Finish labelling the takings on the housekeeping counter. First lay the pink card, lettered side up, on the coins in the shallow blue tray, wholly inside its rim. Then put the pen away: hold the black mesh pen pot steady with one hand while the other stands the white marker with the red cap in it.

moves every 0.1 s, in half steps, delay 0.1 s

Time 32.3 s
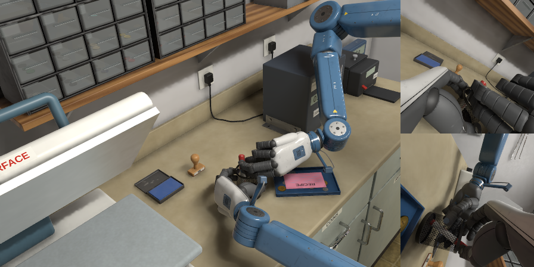C532 R522686490415530543451484414027t521542676i534590677m509590678r485559582l469558574e608611582 L521700486549537579585500448074t522482676i534388678m509386678r485439580l469441572e604680354

Rt500497500r501499507l500499505
Rr500500506l501500505
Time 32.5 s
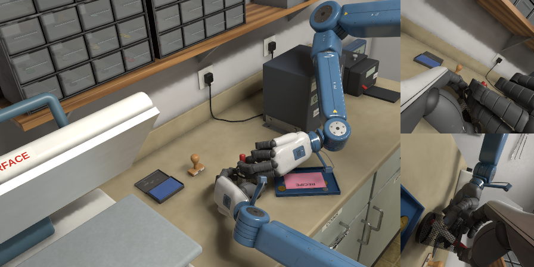C532 R522686490415530543451484414036t521538677i534595678m509595678r486557586l469557578e608611582 L521700486549537579585500448074t522482676i534388678m509386678r485439580l469441572e604680354

Rr500500506l501500502
Rl501500502
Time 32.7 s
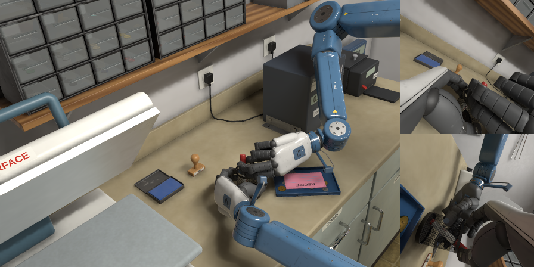C532 R522686490415530543451484414037t521538676i534595678m509595678r486558590l469557581e608611582 L521700486549537579585500448074t522482676i534388678m509386678r485439580l469441572e604680354

R503494498r500500503l500500502
R505478496l500500502
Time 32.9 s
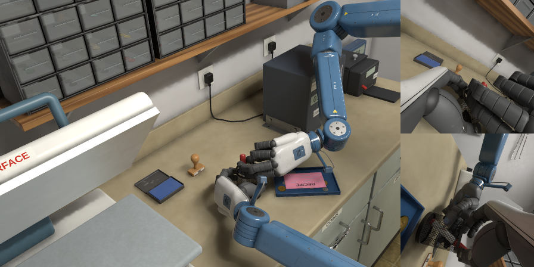C532 R522686490415530543451484414037t521538676i534595678m509595678r486557592l469557582e608611583 L521700486549537579585500448074t522482676i534388678m509386678r485439580l469441572e604680354

R508458497
R517440502l501499501e513468518
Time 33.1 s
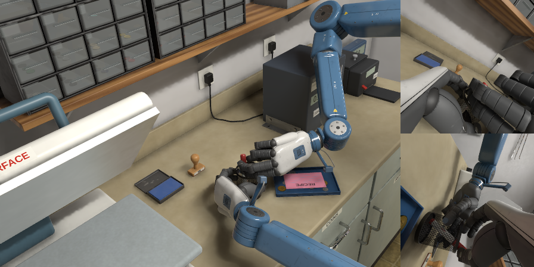C532 R522684490415530543451484414037t521538676i534595678m509595678r486558593l469557583e609610584 L521700486549537579585500448074t522482676i534388678m509386678r485439580l469441572e604680354

R528430507e521460525
R535432514l501499501
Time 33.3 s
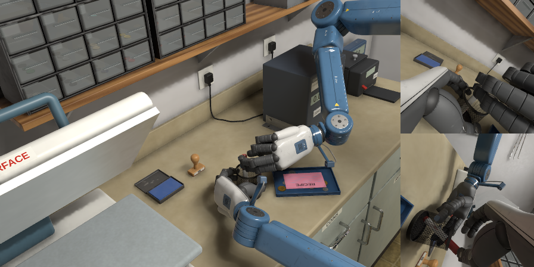C532 R524677490415530542452484414037t521538676i534595678m509595678r486558594l469556584e612605586 L521700486549537579585500448074t522482676i534388678m509386678r485439580l469441572e604680354

R539444519
R533458518
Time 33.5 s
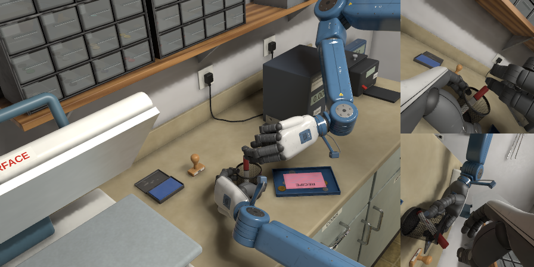C532 R528670492415530542452484414037t521538676i534595678m509595678r486558594l470556584e616603590 L521700486549537579585500448074t522482676i534388678m509386678r485439580l469441572e604680354

R525468514
R514482505
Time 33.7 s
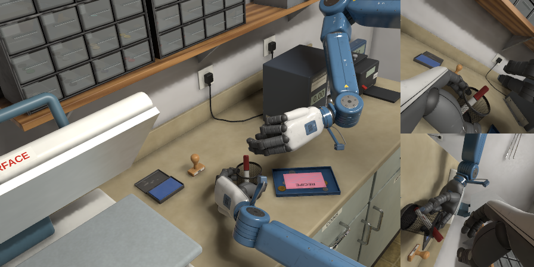C532 R531666494415530542452484414037t521538676i534595678m509595678r486558594l470555585e620601593 L521700486549537579585500448074t522482676i534388678m509386678r485439580l469441572e604680354

hold
hold
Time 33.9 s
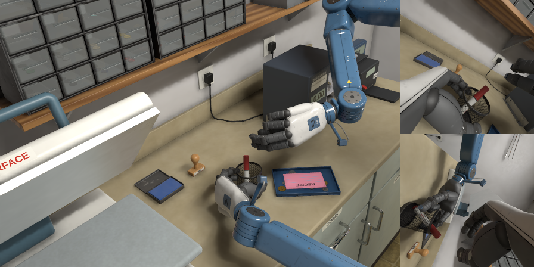C532 R532665495415530542452484414037t521538676i534595678m509595678r486558594l470555585e620601593 L521700486549537579585500448074t522482676i534388678m509386678r485439580l469441572e604680354

hold
Lt500490500i499505500m500504500
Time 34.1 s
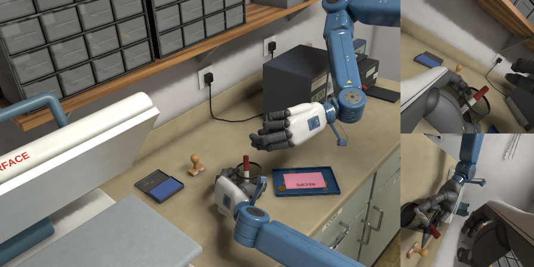C532 R532665495415530543451484414037t521538676i534595678m509596678r486558594l470555585e620601593 L520700486549537579585500448074t522482676i534388678m509386678r485439580l469441572e604680354

Lt500497500i500502500m500502500
Lt500501500i500499500m500499500
hold
R502498499 Li500499500m500499500
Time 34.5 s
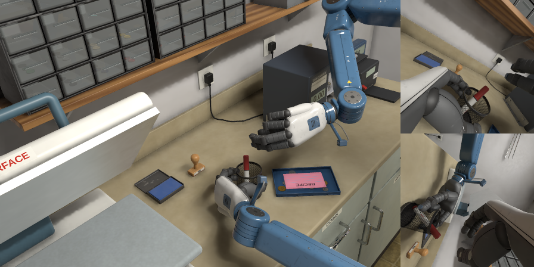C532 R532665495415530543451484414037t521538676i534595678m509595678r486558594l470555585e620601593 L521700487549537579585500448077t522484677i534386678m509384678r485439580l469441572e604680354

Lt500501500i500499500m500499500
Lt500503500i500497500m500497500
Lt500507500i500492500m500494500r500502503l501502503
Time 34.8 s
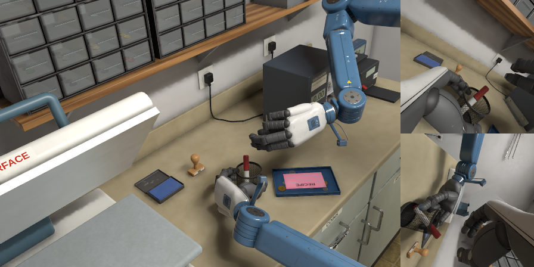C532 R532665495415530543451484414037t521538676i534595678m509595678r486558594l470555585e620601593 L521700486549537579585500448079t522485677i534385678m509383678r485439580l469441572e604680354

Lt500509500i500490500m500491500r501504505l500501505
Lt500510500i500489500m500489500r500503508l501504505
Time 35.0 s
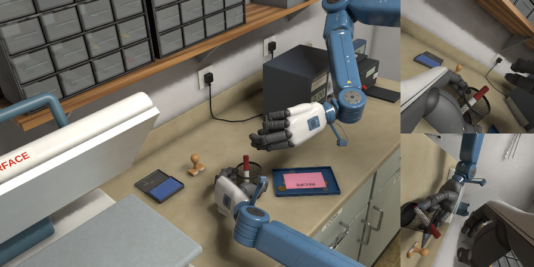C532 R532665495415530543451484414037t521538676i534595678m509595678r486558594l470555585e620601593 L521700486549537579585500448090t521490677i534379678m509378678r486441583l469442575e604680354

Lt500506500i500492500l501502507
Ll500500505
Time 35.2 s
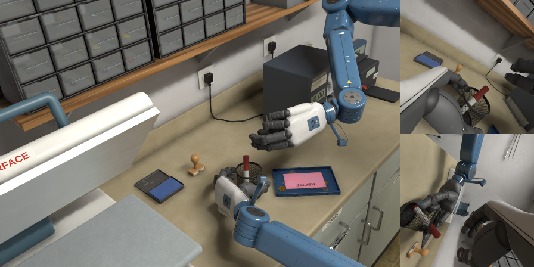C532 R532665495415530543451484414037t521538676i534595678m509595678r486558594l470555585e620601593 L521700486549537579585500448102t521495677i534373678m510372678r486443587l469445579e604680354

Lr500500503l500499504
Lr500500503l501500503
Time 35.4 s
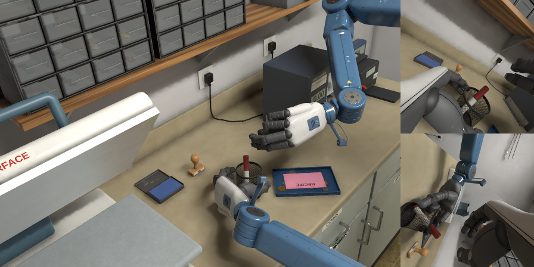C532 R532665495415530543451484414037t521538676i534595678m509595678r486558594l470555585e620601593 L521700486549537579585500448104t521496677i534371678m510371678r486443589l469443582e604680354

L499496496r500500503l501500502
L490488480r500500503l501501502
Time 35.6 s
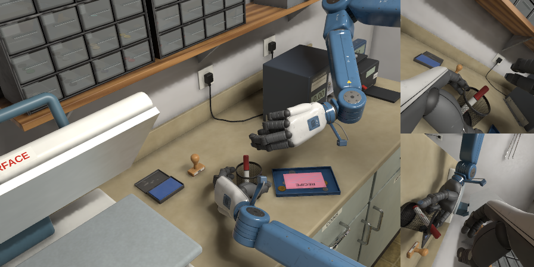C532 R532665495415530543451484414037t521538676i534595678m509595678r486558594l470555585e620601593 L520700486549537579585500448104t521496677i534371678m510371678r486443591l469444583e604680354

L480478460r500500503
L469470441
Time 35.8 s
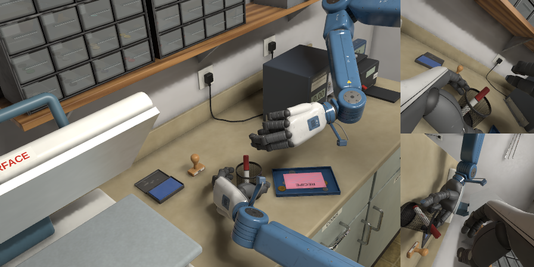C532 R532665495415530543451484414037t521538676i534595678m509595678r486558594l470555585e620601593 L518698483549537579585500448104t521496677i534371678m510371678r486443593l470445585e603679352

L463466430e478476467
L472462431
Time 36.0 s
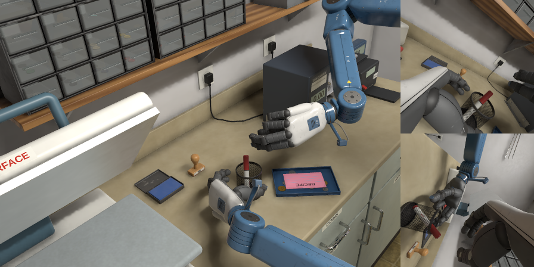C532 R532665495415530543451484414037t521538676i534595678m509596678r486558594l470555585e620601593 L514695476548537579585500448104t521496677i534371678m510371678r486443594l470445585e601677348

L485462436
L501466452
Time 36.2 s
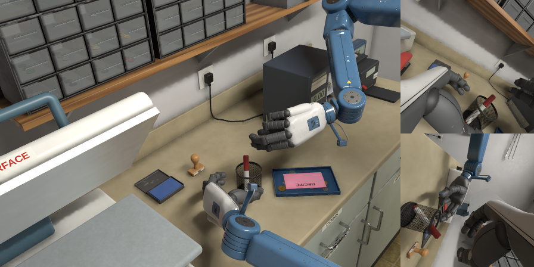C532 R532665495415530543451484414037t521538676i534595678m509596678r486558594l470555585e620601593 L512691469548538579585500448104t521496677i534371678m510371678r486443594l470445585e601675343

L508472464
L510484480
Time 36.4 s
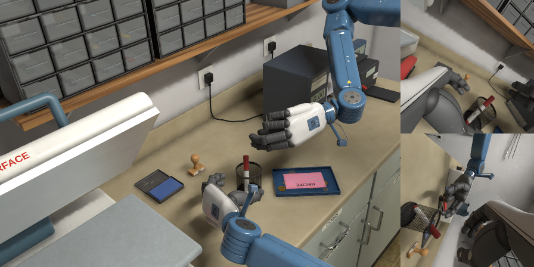C532 R532665495415530543451484414037t521538676i534595678m509595678r486558594l470555585e621601593 L513688465548538579585500448104t521496677i534371678m510371678r486443594l470445585e601675339

hold
hold
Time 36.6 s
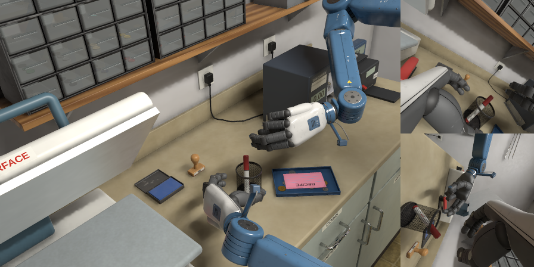C532 R532665495415530543451484414037t521538676i534595678m509595678r486558594l470555585e621601593 L513687464548538579585500448104t521496677i534371678m510371678r486443594l470445585e602675339

hold
L502496499
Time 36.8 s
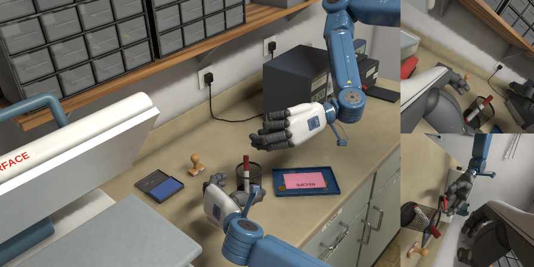C532 R532665495415530543451484414037t521538676i534595678m509595678r486558594l470555585e621601593 L513688464548537579585500448104t521496677i534371678m510371678r486443594l470445585e601675339

hold
hold
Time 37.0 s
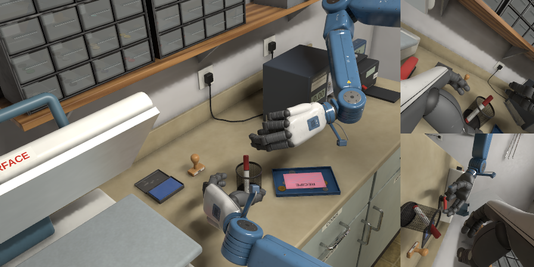C532 R532665495415530543451484414037t521538676i534595678m509595678r486558594l470555585e621601593 L513687464549537579585500448104t521496677i534371678m510371678r486443594l470445585e601675339

hold
hold
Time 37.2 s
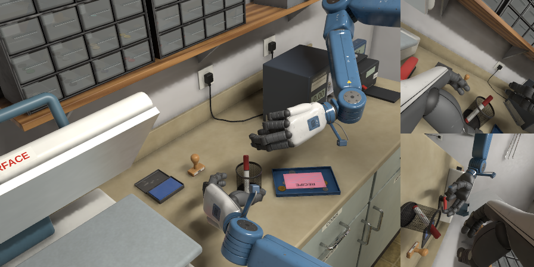C532 R532665495415530543451484414037t521538676i534595678m509595678r486558594l470555585e621601593 L513687464549537579585500448104t521496677i534371678m510371678r486443594l470445585e601675339

hold
hold
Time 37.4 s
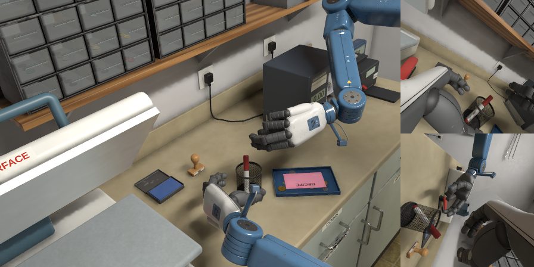C532 R532665495415530543451484414037t521538676i534595678m509595678r486558594l470555585e621601593 L513687464549537579585500448104t521496677i534371678m510371678r486443594l470445585e601675339

hold
hold
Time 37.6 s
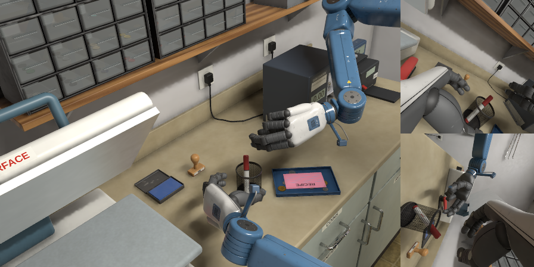C532 R532665495415530543451484414037t521538676i534595678m509595678r486558594l470555585e621601593 L513687464549537579585500448104t521496677i534371678m510371678r486443594l470445585e601675339

hold
hold
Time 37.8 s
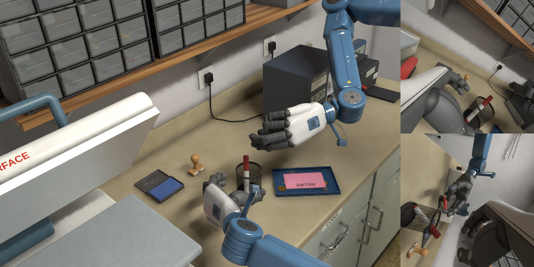C532 R532665495415530543451484414037t521538676i534595678m509595678r486558594l470555585e621601593 L513687464549537579585500448104t521496677i534371678m510371678r486443594l470445585e601675339

done
